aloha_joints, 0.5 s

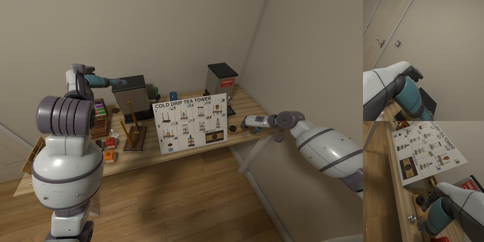R joints 22 57 -12 98 72 -48 -50, 662 -472 66, 29 -16 -94, 63 77 7, 15, tips 21 34 153, 23 83 155, 9 55 93. L joints 34 18 -8 144 -10 -86 95, 640 219 470, 85 -40 -34, -46 -88 -11, 119, tips 21 13 152, 30 -130 154, 6 -130 154. Torso joints 524. Base. Camera 162 -8 719, 68 -7 -73, -10 -100 0
[0.601, 0.306, -0.140, 2.506, -0.171, -1.500, 1.662, 1.00, 0.021, 0.013, 0.152, 0.030, -0.130, 0.154, 0.006, -0.130, 0.154, 0.393, 0.986, -0.202, 1.702, 1.251, -0.842, -0.865, 0.12, 0.021, 0.034, 0.153, 0.023, 0.083, 0.155, 0.009, 0.055, 0.093, 0.524, 0.000, 0.000, 0.000]

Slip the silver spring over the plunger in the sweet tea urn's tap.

[0.602, 0.306, -0.140, 2.506, -0.172, -1.500, 1.662, 1.00, 0.021, 0.013, 0.152, 0.030, -0.130, 0.154, 0.006, -0.130, 0.154, 0.391, 0.980, -0.207, 1.691, 1.251, -0.836, -0.875, 0.13, 0.021, 0.033, 0.152, 0.023, 0.084, 0.155, 0.009, 0.055, 0.093, 0.524, 0.000, 0.000, 0.000]
